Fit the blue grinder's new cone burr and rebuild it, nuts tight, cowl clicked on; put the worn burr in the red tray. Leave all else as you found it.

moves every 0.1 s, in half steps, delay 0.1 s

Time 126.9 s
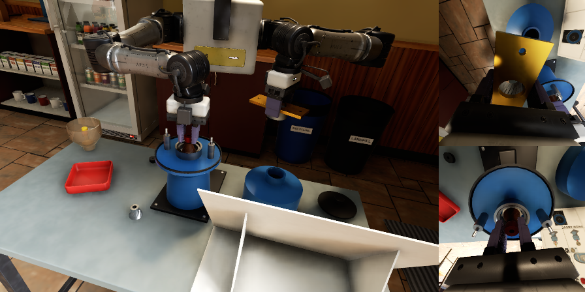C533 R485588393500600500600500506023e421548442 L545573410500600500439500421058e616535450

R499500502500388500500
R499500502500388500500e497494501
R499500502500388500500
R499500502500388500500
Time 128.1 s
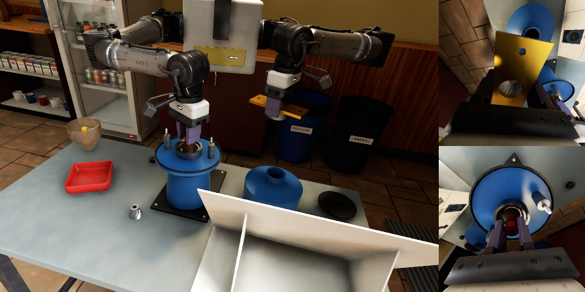C533 R486588393500600500417500555023e421545442 L545573410500600500439500421058e616535450

R498500499500388500500
R498500499500388500500e497490501
R498500499500390500510
R500500500500406500508
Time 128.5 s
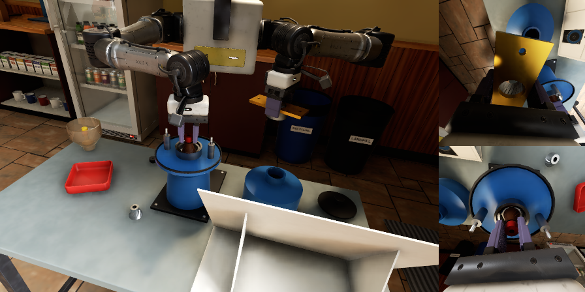C533 R485588393500600500403500476023e421544442 L545573411500600500439500421058e616535450

R500500500500430500500
R500500500500460500500
R500500500500486500500
hold
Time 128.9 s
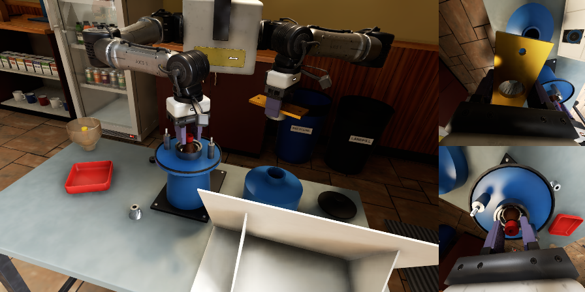C533 R485588393500600500417500445031e421545442 L545573411500600500439500421058e616535450

hold
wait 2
R500500500500528500500
R501500498500558500500
R501500498500584500500e500496500
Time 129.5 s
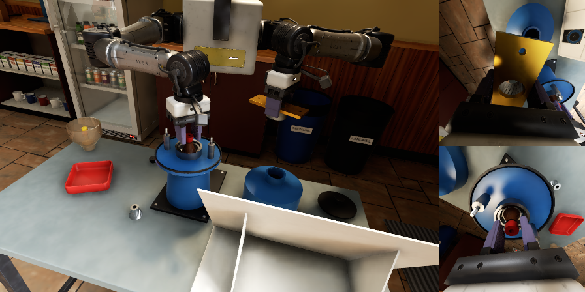C533 R485588393500600500409500458031e421545442 L545573411500600500439500421058e616535450

R500500500500602500500
R500498500500610500500
R500500500500612500500
R500500500500612500500
